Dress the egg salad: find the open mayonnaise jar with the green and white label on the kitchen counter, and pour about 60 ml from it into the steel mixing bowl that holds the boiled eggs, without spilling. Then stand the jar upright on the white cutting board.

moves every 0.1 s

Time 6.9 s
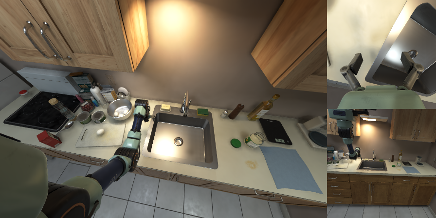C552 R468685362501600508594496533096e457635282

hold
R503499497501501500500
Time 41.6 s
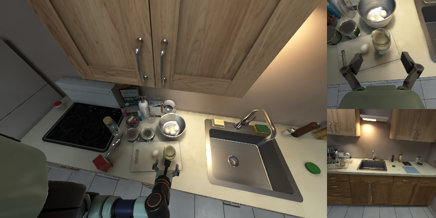C552 R505663282517567572597500477096e421644239

hold
hold
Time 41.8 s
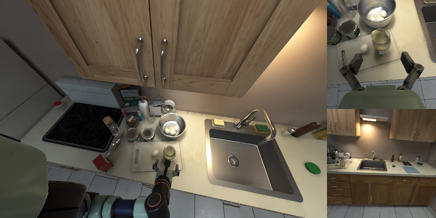C552 R505663282517567572597500477096e421644239

hold
hold
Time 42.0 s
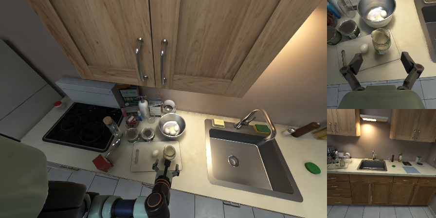C552 R505663282517567572597500477096e421644239

hold
hold
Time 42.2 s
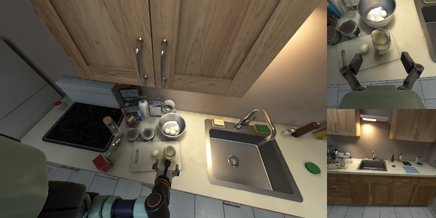C552 R505663282517567572597500477096e421644239

hold
hold
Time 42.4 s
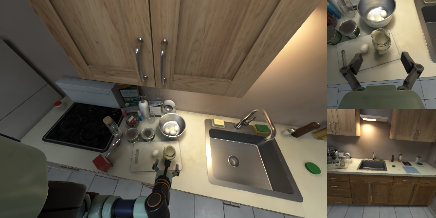C552 R505663282517567572597500477096e421644239

hold
hold
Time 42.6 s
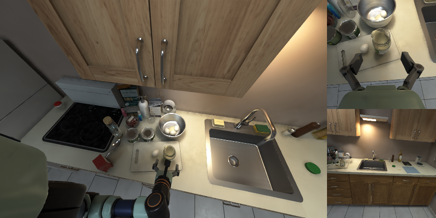C552 R505663282517567572597500477096e421644239

done
